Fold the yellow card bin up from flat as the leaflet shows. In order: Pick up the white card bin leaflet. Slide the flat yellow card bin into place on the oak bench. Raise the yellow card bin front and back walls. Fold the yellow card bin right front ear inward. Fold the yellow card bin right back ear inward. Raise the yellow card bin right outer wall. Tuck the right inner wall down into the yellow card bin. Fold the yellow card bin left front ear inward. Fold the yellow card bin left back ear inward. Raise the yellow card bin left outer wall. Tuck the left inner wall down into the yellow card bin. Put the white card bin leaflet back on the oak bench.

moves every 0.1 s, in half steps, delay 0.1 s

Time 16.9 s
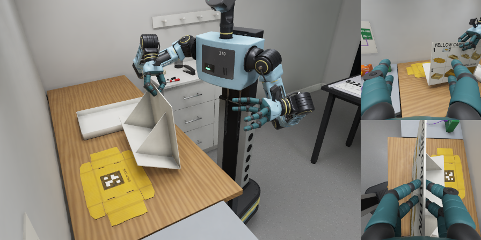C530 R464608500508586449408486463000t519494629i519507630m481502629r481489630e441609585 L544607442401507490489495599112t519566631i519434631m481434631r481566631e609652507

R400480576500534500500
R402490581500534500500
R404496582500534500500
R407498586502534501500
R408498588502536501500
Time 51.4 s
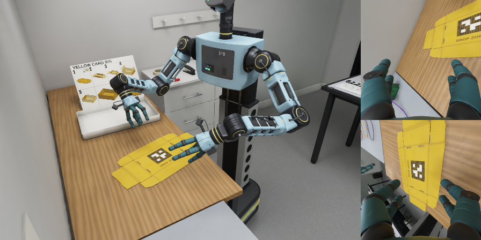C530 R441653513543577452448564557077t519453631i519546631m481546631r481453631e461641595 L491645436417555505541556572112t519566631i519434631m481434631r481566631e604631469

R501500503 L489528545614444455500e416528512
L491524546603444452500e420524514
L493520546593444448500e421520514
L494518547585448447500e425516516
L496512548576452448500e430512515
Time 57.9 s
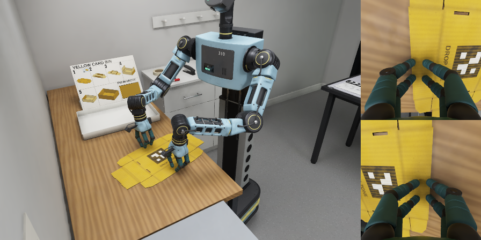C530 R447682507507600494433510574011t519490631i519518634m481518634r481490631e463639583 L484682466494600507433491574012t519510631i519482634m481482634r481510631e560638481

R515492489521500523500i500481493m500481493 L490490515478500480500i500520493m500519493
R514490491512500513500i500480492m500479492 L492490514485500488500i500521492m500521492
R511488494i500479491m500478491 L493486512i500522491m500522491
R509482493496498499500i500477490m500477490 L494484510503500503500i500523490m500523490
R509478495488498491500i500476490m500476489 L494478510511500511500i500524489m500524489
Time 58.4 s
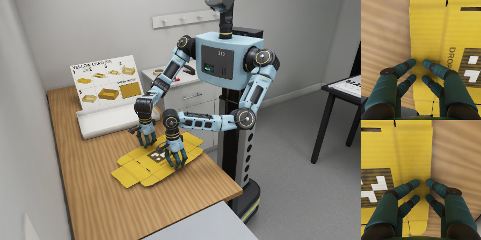C530 R447680507494600507434491574011t519490631i519517633m481517634r481490631e463637578 L484680467506600493433510574011t519510631i519483634m481483634r481510631e556636482

R509474493482498485500i500475489m500475488 L494474510518502515500i500525488m500525488
R512472492478500480500i500474488m500474487 L493472512520502521500i500526488e514502491
R515470489476500478500i500474487m500474487 L490470515524502522500i500526487m500526487
R512472492478500479500i500493497m500493497 L491472512522500521500i500507497m500507497
R513474490479500481500i500507503m500509504 L491474512522500520500i500493503m500492504
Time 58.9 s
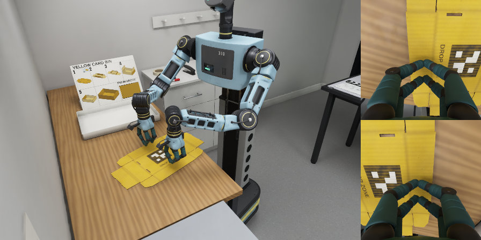C530 R449675506505600495433507574000t519488632i519499626m481497624r481487632e463638582 L482675469495600505434493574000t519513632i519501626m481503625r481513632e559637481

R514478486482500485500t500502499i500510504m500513506e498500506 L488478515518500515500i500490504m500488506
R517482483487500489500m500511505 L486482518513500511500i500491504m500489505
R518486481i500505502 L483486521
R520490482i500503501 L483490521
R517494485 L487494516
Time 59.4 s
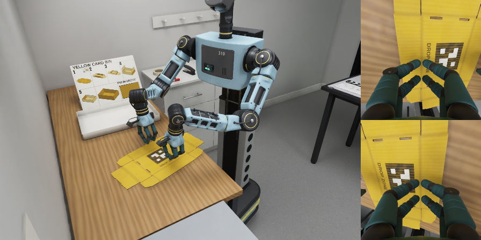C530 R452671502514598485434520572003t519490631i519508630m481509630r481490631e463638582 L480671472486598515435480573003t519511631i519491631m481492631r481511631e559637481

L494498510
R505498498
hold
L501498503
hold
R501500503498500499500 L502498501502500501500
R494502510494500493500 L509502493507500505500
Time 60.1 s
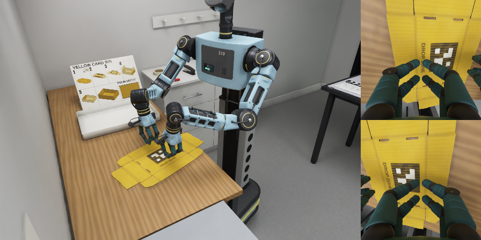C530 R454671500514598485434521572004t519490631i519510631m481510631r481490631e464638580 L478671474486598515435480573004t519511631i519490631m481490631r481510631e557637482

R486506518489500489500 L517506485513500511500
R476510529481500482500 L527510474519500518500
R471512536476500478500 L534512468524500522500
R467514541472500474500 L538514463527500525500
R464516542472500474500 L538516463528498526500
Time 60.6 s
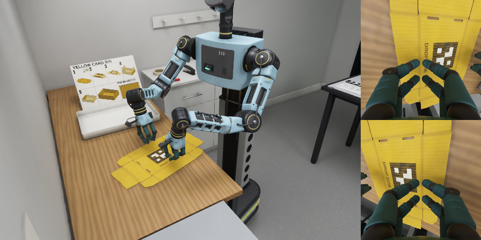C530 R450672505524593474437536569004t519490631i519510631m481510631r481490631e464641589 L482672470477594526438465570004t519510631i519490631m481490631r481510631e565640481

R464518542470500473500 L539518461530498529500
R464522542472502474500 L539520461528498528500
R469528535476502478500 L535528466525500525500
R476534529481500484500 L527536474519500518500
R486536518488500491500 L517536485
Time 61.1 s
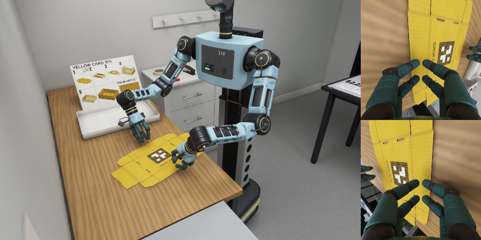C530 R444676512539581457446558561004t519490631i519510631m481510631r481490631e465644598 L488676463461582543445442561004t519510631i519490631m481490631r481510631e573643481

R494534509 L509534495
R504526501499500497500 L501524503501500503500
R505518498499500497500 L498518506501500503500
R505510498 L498510506
R503504499498500499500
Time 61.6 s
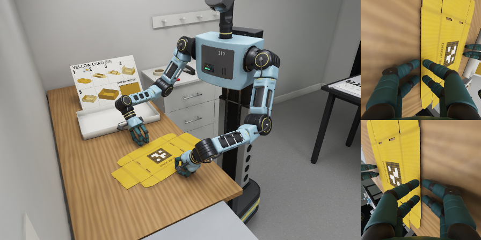C530 R442683514543577453449564557004t519490631i519510631m481510631r481490631e466645599 L490682461457577547449436557004t519510631i519490631m481490631r481510631e574644482

hold
Ri500502501m500502501 Lm500498501
R502502501 Li500497501m500497501
Rm500503501
R505502498i500503502 L499502504i500496501m500496502
R509502493m500504502 L494502509
R513502488i500504502 L490500515i500495501m500495502
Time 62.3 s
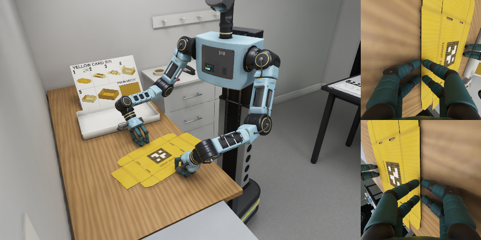C530 R442683513543576452449565557002t519490631i519508630m481508630r481490631e467645599 L489683461457577547449436557002t519510631i519492630m481492630r481510631e573644482

R517500485m500504502 L485502518
R517500483m500505502 L484500519m500495502
R519500484i500505502 L485500518i500496502m500495502
R517502483 L486502518
L487504516
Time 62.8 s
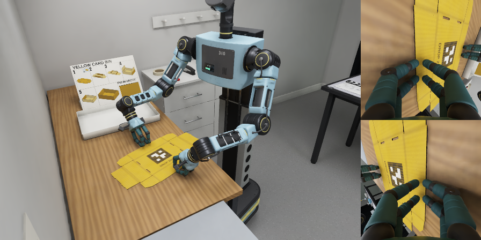C530 R444682511543577452448564557007t519490631i519512632m481513632r481490631e467645597 L487682464457577547449436558007t519510631i519487631m481488631r481510631e572644483

Ri500500501m500500501 Li500501501
Ri500498500m500498500 Li500503500m500501500
Ri500497500m500497500 Li500504500m500503500
Ri500496500m500496500 Li500505500
R513508488500500500500i500495500m500495500 L490510513502502501500i500506500m500504500
R516504487507500505500 L488506515496502494500i500507499m500505499
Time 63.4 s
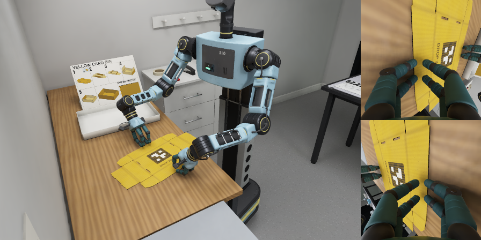C530 R444682511542578453448563558008t519490631i519514632m481514632r481490631e467645597 L487681464457578546448437558009t519510631i519486632m481486632r481510631e572644483

R517502485515500512500i500494499m500494499 L486502518486502486500i500507499m500506499
R520500482524498520500i500493499m500493499 L483500521478502479500i500508499m500506499
R521500480528498526500i500492498m500492499 L482498523472502474500i500509498m500507498
R523500481531498529500i500491498m500490498 L482500523469502471500i500510498m500509498
R520500482531500529500i500489497m500489497 L483500521467500468500i500512497m500511497
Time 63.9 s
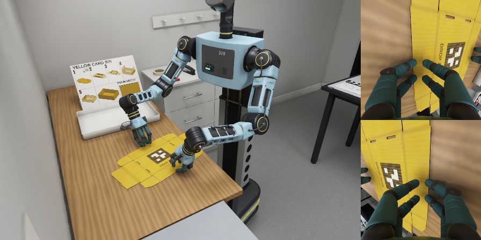C530 R446681509529590468440543567010t519490631i519516633m481516634r481490631e465643593 L486681465471590531440457567011t519510631i519483633m481483633r481510631e569643482

R520500482531500529500i500487496m500487496 L484500519469500469500i500514496m500513496
R519500484530500529500i500486495m500485495 L486500518470500471500i500516495m500515495
R516498487520498521500i500484494m500484494 L490498515479502481500i500517494m500516494
Ri500483493m500482493 Li500519493m500518493
R511496494501500503500i500481492m500481492 Li500520492m500519492
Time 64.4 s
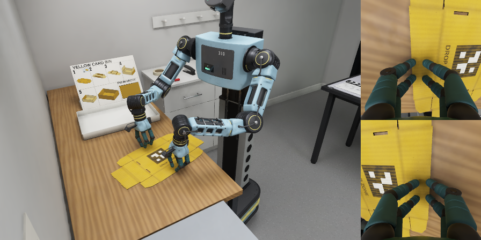C530 R447681508512599488434517573011t519490631i519517634m481517634r481490631e464641587 L485681466489599512434483573012t519510631i519483634m481483634r481510631e563640482

Ri500480492m500480492 Li500521491m500520492
Ri500479491m500479491 Li500522491m500521491
R509498493i500479490m500478490 Li500523490m500522490
R510498491503498503500i500478489m500477489 L492498514495502496500i500524489m500523490
R513498488514498514500i500477489m500477489 L489498517486502486500i500525489m500524489
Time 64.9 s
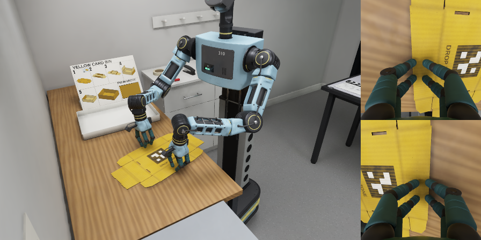C530 R447681508511599488434516574010t519490631i519516633m481516633r481490631e464641587 L485681466489599512434484573010t519510631i519484633m481484633r481510631e563640482

R517498485524498522500i500477489m500477489 L486498520476502478500i500525488m500524489e459480501
R520498482528500528500i500477489m500477489 L483498521472500474500i500526487m500525488
R520496482528500528500i500476489m500476488 L483498521472500474500i500527487m500526487
R520496482525500525500i500476488m500475488 L484496519473500476500i500528486
R519494484519500518500i500475488m500474487 L486494520479502483500i500528485m500527486
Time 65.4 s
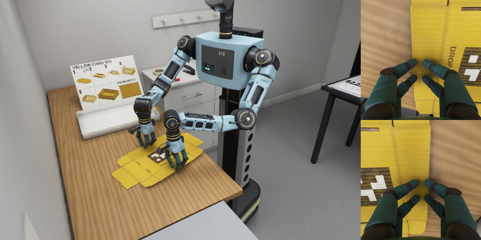C530 R447681508492599510434487574009t519490631i519515632m481515633r481490631e465637577 L484681467509599491433513573009t519510631i519485633m481485633r481510631e555636483

Ri500474487m500473486 L487496516i500529485m500528485
R515498489503498503500i500473486m500472485r500499500 Li500530484m500529484
R513500490i500472486m500471485 Li500531483
Rt500499501i500471485m500470484 L490500513m500530483
R513500490i500470484m500470483 Li500532482m500531483
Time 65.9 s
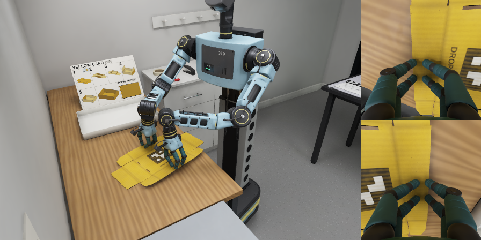C530 R448681507486598516434479573009t519490631i519515633m481515633r481490631e465636574 L484681467514598485434521572009t519510631i519485633m481485633r481510631e552634483

Rm500469483 Li500533481m500532481
R513496490493500495500i500469483m500468482 L490496513504502506500
R513492490490500492500i500468482m500468481r500499501e494498504 L490492513509502510500i500534479m500533480
R512486492484500485500m500467481 L490486513514502514500t500499501i500535479m500534480
R512480492479500481500i500467481m500467480 L490480513521502519500m500533479
R512476492475498477500i500467481m500466480 L490476513525502523500i500534479m500533479
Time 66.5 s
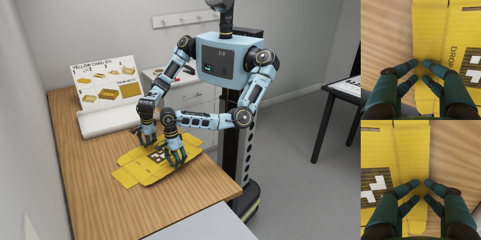C530 R447679507491599510434487574008t519489632i519514632m481514632r481489631e463636577 L484679467509599490433514573006t519510632i519487632m481487632r481510631e554635482

R513476490472498474500i500467480m500466479 L490476513528502526500t500500499i500534478m500533479
R516476487472498474500 L487476516528502528500
R517478483473500475500i500469480 L486480520527502525500i500532479m500531480
R521484480475500475500m500471481 L480486524525502523500i500528481m500527482
R524492477478500479500i500478486m500477485 L480494524522500520500t500499500i500521486m500520487
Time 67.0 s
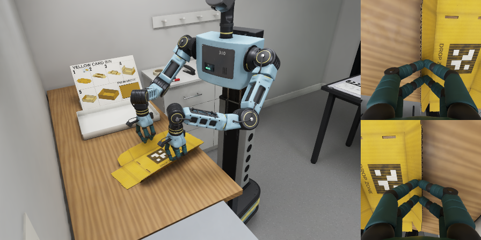C530 R449672506507599492434511574000t519487632i519496623m481494621r481486633e463638582 L483672469493599507434490574000t519514632i519505622m481509620r481516633e558637481

R521494478484500485500t500503499i500489494m500496499r500504498 L481496521516500513500t500497499i500504500m500495505r500493498
R520484482488500491500i500510507m500515510 L486484520511500511500t500491497i500492506m500487510r500486495
R524484483i500516509m500520512 L486484525t500494499i500484509m500479512r500492498
R521490485i500516508m500518510 L487490523t500495499i500484508
R513494488m500511505 L490496513
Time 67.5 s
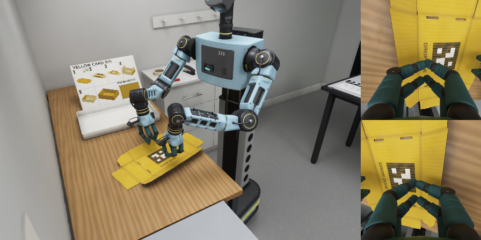C530 R453671501514598484434521573000t519488632i519504629m481504629r481488631e465639581 L479671473486598515435479573000t519512632i519497628m481495629r481511632e558638483

L493498506m500495502
Ri500503501m500503501
Rr500501500 L501498503
hold
hold
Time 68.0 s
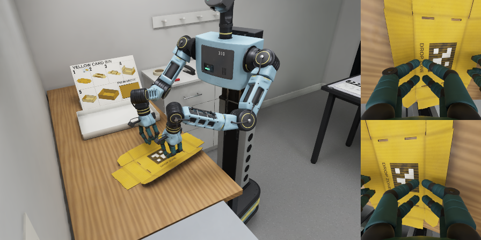C530 R454671500514598484435521573004t519490631i519510631m481510631r481490631e465639580 L478671474486598515435479573004t519510631i519490631m481490631r481511632e557638484

R496498505497500497500 L510498491505500504500
R489498511490500492500 L518498481510500508500
R477504525483500483500 L530504467518500515500e541510484
R465510540476500478500 L540510458524500522500
R454512553475500477500 L551512447525500523500
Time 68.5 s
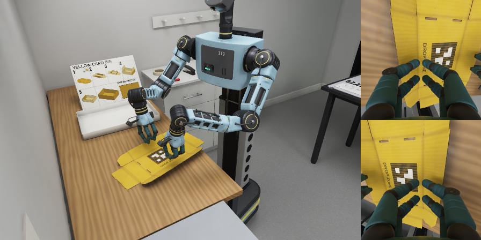C530 R451671503522595477437532570004t519490631i519510631m481510631r481490631e464641585 L481671470479595524437468571004t519510631i519490631m481490631r481511632e563640482

R446514561476500480500 L557512443524500522500
R446526562482500485500 L557526441517500517500
R450544558489500489500 L553544446
R468556539497500497500 L538558463
R485556518 L517556483
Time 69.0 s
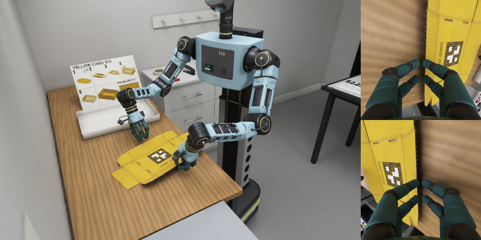C530 R441678515532588465441547566004t519490631i519510631m481510631r481490631e464643597 L492678458469588535441453566004t519510631i519490631m481490631r481511632e573642480

R506538496498500499500 L498540506502500501500
R519518484494500493500 L486518520507500505500
R524500477487500489500 L479498526513500511500
R526488478482500485500 L479488526517500517500
R524482477479500483500 L479480526519500518500
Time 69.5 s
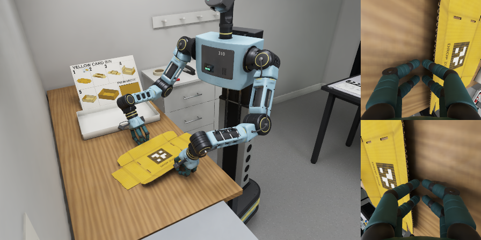C530 R442682513535586462443552564002t519492631i519510631m481510631r481492630e466644597 L490682460466586539443448564002t519508631i519490631m481490631r481509631e572643481

R527478474481500482500t500497501r500497501 L476478527519500518500t500503501
R531476471486500486500t500495502r500495502 L473478530515500512500t500505501r500504501
R532476467490500492500t500494502r500494503 L470476533510500508500t500505502r500505501
R535480464493500495500t500494502r500493503 L468480537506500507500t500505502r500505501
R539486461495500496500t500494502 L465486540504500506500t500505502r500505501
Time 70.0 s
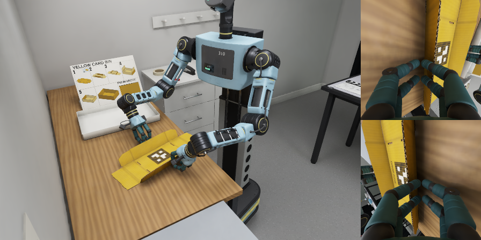C530 R448677506543576452449564557002t519491630i519510631m481510631r481492631e469646594 L484677466457577548449436557002t519509631i519490631m481490631r481509630e570644484

R539498461493500495500r500494502 L466498543506500507500
R539506461494500493500 L466508543506500507500t500504501r500504501
R542506458492500493500t500496501 L463506546508500507500r500504502
R545502455492498493500 L459502550508500507500t500505502
R542508458 L461506545
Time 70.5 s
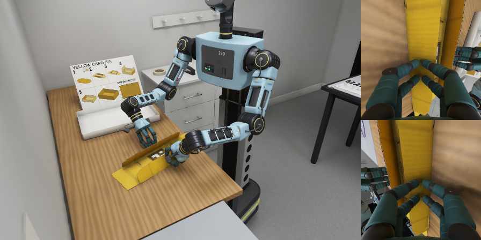C530 R456677498547572449452569554004t519489631i519510631m481510631r481490631e472647590 L477677475453572551452431554003t519510631i519490631m481490631r481510631e567645488

R531518469 L472518534t500505502r500504502
R520520482498500499500t500499501r500497501 L482520523r500502501
Rt500503499r500499500 L484520519504502501500r500499500
Rr500501500 Lt500501500
Rt500505498i500498500m500498500r500506498 Lt500499500
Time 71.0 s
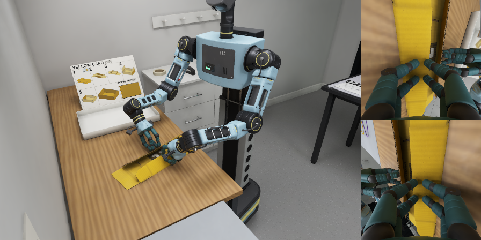C530 R458677496547572448452570553005t519488631i519510630m481510630r481487632e473647588 L475677477453572551452430553008t519514632i519490630m481490630r481512632e565645489

Rt500506498i500494498m500494498r500511496 Lm500500502
Rt500507497i500490497m500491497r500515494 Lt500498499i500500502r500497499
R517514485i500491497 Lt500497499
Ri500495499r500507497 Lm500500503r500499499
Ri500496499m500496499 Lm500499503
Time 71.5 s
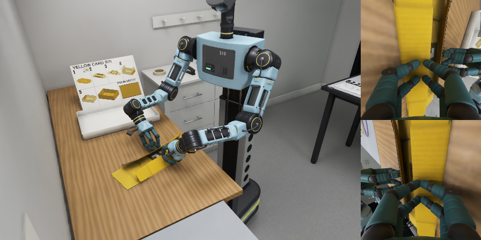C530 R458678495547571448452570553000t519493629i519506628m481506628r481494629e473647588 L475678477453572551452430553004t519511631i519491630m481491630r481510631e565645489

Rr500506498 Li500499503
Rt500502500m500497500 Lm500498503
Rt500502499i500497500 Li500498502
Li500498502
Rt500502499r500505498
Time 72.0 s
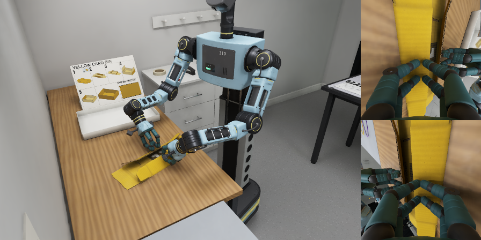C530 R458678495547571448452570553000t519493629i519506628m481506628r481494629e473647588 L475678477453572552452430553003t519510631i519491631m481491631r481510631e565645489

hold
Lm500497502
Li500498502
Li500497502
hold
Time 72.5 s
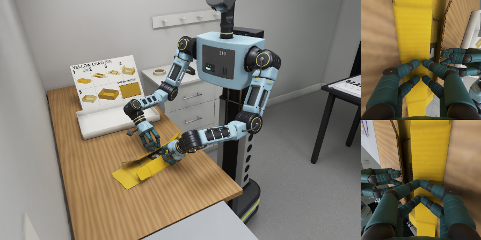C530 R458678495547571448452570553000t519493629i519505628m481506628r481494629e473647588 L475678477453572552452430553003t519510631i519491631m481491631r481510631e565645489

hold
hold
Lm500497502
Li500497501
R509510495 L489514517
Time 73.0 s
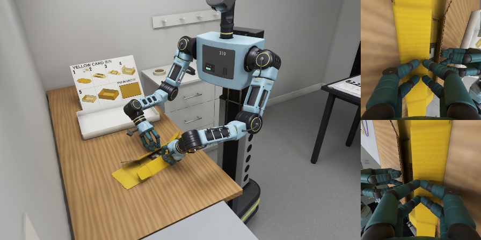C530 R458678495547571448452570553000t519493629i519505628m481506628r481494629e473647588 L475678477453572552452430553004t519510631i519490631m481490631r481510631e565645489

R501502503e495500507 L497506507
R491496512 L505500498
R480492522i500498500m500498500 L516496487
R472490532t500497501i500505503m500505503r500496501 L527494476
R468492539502500501500 L534494468498500499500
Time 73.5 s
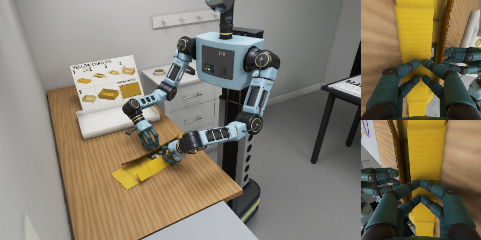C530 R456677498548571448453571552000t519492630i519506629m481507629r481493630e471647590 L476677475453571553453429553005t519510631i519489632m481490632r481510631e566645488

R467494541503500503500i500504502m500503502 L538494463497500497500i500499500m500498500
R464494544505500504500t500499501 L541494460495500496500i500501499m500501498
R462494543508500507500t500499501 L542492458492500493500i500502499
R460486547510500508500 L543484457490500492500
R461478545511500511500 L542478458489500489500
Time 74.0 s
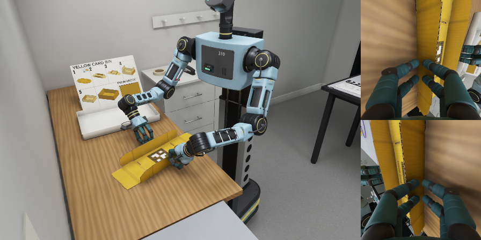C530 R448676507545574450450567555004t519489631i519510631m481510631r481490631e468646595 L484676466455574549450433556005t519510631i519489631m481489631r481510631e571645484

R472480534 L531480469492500493500
R486488518505500504500t500501500
hold
hold
hold
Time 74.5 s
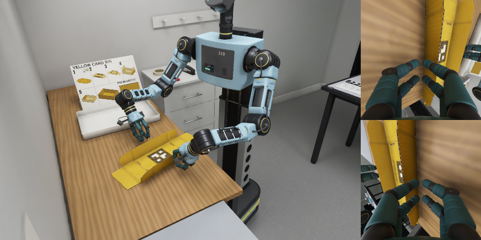C530 R444673511543577453448563558003t519490631i519510631m481510631r481490631e466645597 L488673462458578547448437558004t519510631i519489631m481490631r481510631e572643482

R504476491500490506500t500494500i500506500m500506500r500494501 L505492498t500506500i500494500m500494500r500506500
R506454479497480514500t500482500i500518500m500518500r500482501 L509484493t500518500i500482500m500482500r500518500
R512438459492464525500t500472500i500529500m500529500r500471500 L514474486t500526500i500471500m500471500r500529500
R517440446491452533500t500464500i500536500m500536500r500464500 L518468481t500526500i500473500m500473500r500527500
R520458437490442537500t500462499i500540499m500539499r500461499 L521466478497498501500
R522476433489440539500t500466495i500541493m500541493r500460493 L522466476497496501500
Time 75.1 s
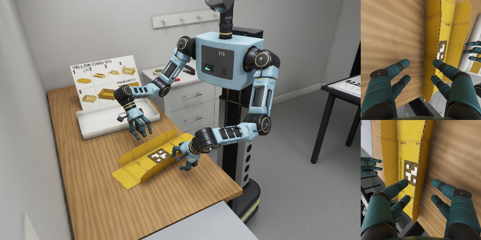C530 R446664504540582459429556542068t519457632i519540632m481541632r481459632e461639588 L490669460457578547448437558058t519538632i519463632m481463631r481537631e573642480

R522496433489440539500t500462485i500542485m500542485r500459485 L525468475497494503500r500504500
R522504433488440541500t500467482i500536481m500536481r500464481 L525468473497494503500
R521512435488440541500 L527472474494492504500t500501500
R521514435488440541500 L527474474494492504500
R521516435488440541500t500496497 L528476472494490504500e526496489
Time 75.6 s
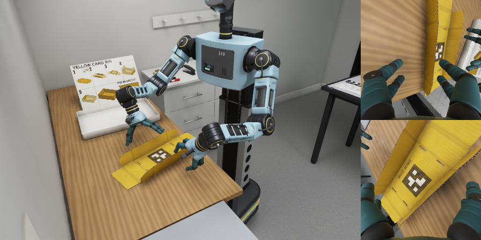C530 R450664490532590470406533501112t519408615i519592615m481592615r481408615e459631575 L495663454454578542447438557069t519543631i519458631m481458631r481543631e577642478

R518516436488442541500i500501499 L528478472494490504500
R518516443488446536500 L525480473494492504500
R515514450489454532500 L524482477494492504500
R513510462492464525500r500499499 L517486483494494504500
R511506472493474519500 L513490488
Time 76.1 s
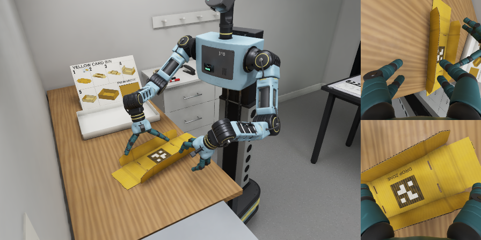C530 R453668477518595474408507462112t519405613i519594613m481593614r481407614e462626565 L500658448449578535445438557069t519543631i519458631m481457631r481543631e582642477

R506504485496484511500 L509494495497498501500
hold
R500500500
hold
hold
R501498503
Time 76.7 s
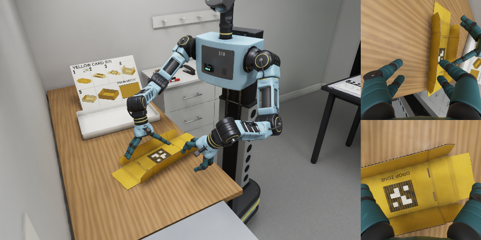C530 R454669474515595473412500453112t519405613i519594613m481593614r481407614e463625563 L502658446447578534445439557069t519543631i519458631m481457631r481543631e583642477

hold
hold
L499498504
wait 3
R499522502
R500548500
R500570500
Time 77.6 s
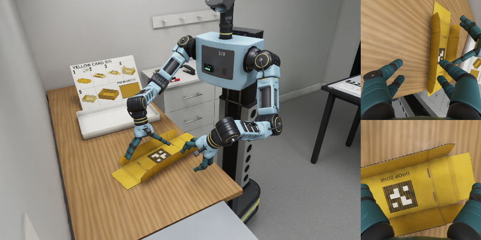C530 R453672474515595473412500453112t519405613i519594613m481593614r481407614e463625563 L501657446447578533445439557069t519543631i519458631m481457631r481543631e583642477

R499574502
R501566503
R500550504
R500532504498508499500
R500516504500520500500
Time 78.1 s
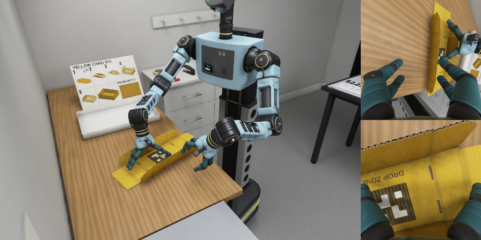C530 R453685474515595473411501453112t519405613i519594613m481593614r481407614e466628562 L501658446447578534445439557069t519543631i519458631m481457631r481543631e583642477

R501504503500534500500
R501500503499542502500
R502498501499548502500
R502500501500548500500
R503498497500550500500
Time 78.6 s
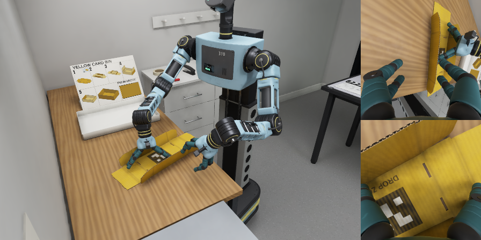C530 R453686473507595470403500478112t519405613i519594613m481593614r481407614e467630564 L501658446447578534445439557069t519543631i519458631m481457631r481543631e583642477

R504498495498548499500e507504498
R502498494498550499500
R501498498500548500500
R499498502500550500500
R498498506499548502500
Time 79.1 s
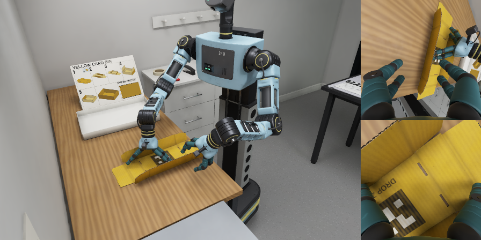C530 R453686472496595470401501513112t519405613i519594613m481593614r481407614e469632564 L501658446447578534445439557069t519543631i519458631m481457631r481543631e583641477

R496500509499550502500
R497500514500550500500
R496500520500550500500
R499500525500548500500
R499498530500548500500
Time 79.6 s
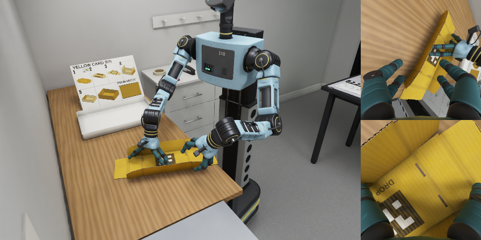C530 R452686475485595474414500551112t519405613i519594613m481593614r481407614e472635565 L501658446447578534445439557069t519543631i519458631m481457631r481543631e583641477

R502498533500548500500
R504498538500550500500
R509500542500550500500
R514500546502550501500e510518519
R518500548502550501500
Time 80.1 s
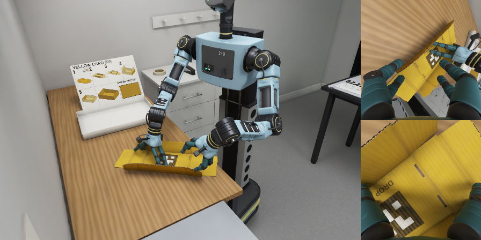C530 R453685482476595480438501578112t519405613i519594613m481593614r481407614e475640569 L501658446447578534445439557069t519543631i519458631m481457631r481543631e583641477

R523500550502550501500
R529500552500548500500
R537500553500548500500
R542500553502548501500
R540500546502542501500e551526511
